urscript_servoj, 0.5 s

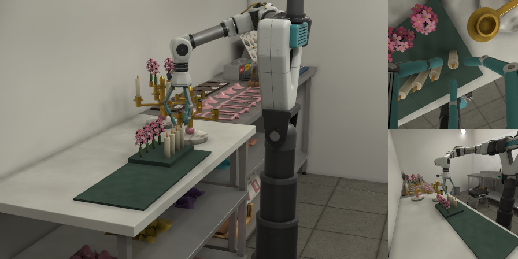R joints 98 62 -115 97 -89 72 4, 490 -317 132, 0 0 -100, -87 -50 0, 42, tips 0 -27 199, 24 14 199, -23 14 199. Torso joints 484. Base. Camera -466 1800 728, 38 -89 -26, -92 -39 0
servoj([1.7074, 1.0811, -2.0077, 1.6927, -1.5501, 1.2498, 0.0766])
rq_move(194)
set_thumb([0.000, -0.027, 0.199])
set_index([0.024, 0.014, 0.199])
set_middle([-0.023, 0.014, 0.199])
set_torso([0.484])
set_base([0.000, 0.000, 0.0000])

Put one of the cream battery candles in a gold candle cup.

servoj([1.5482, 1.0255, -2.0255, 1.6040, -1.6097, 1.0967, 0.0735])
rq_move(217)
set_thumb([0.000, -0.019, 0.199])
set_index([0.016, 0.010, 0.199])
set_middle([-0.016, 0.010, 0.199])
set_base([0.000, 0.000, -0.0001])
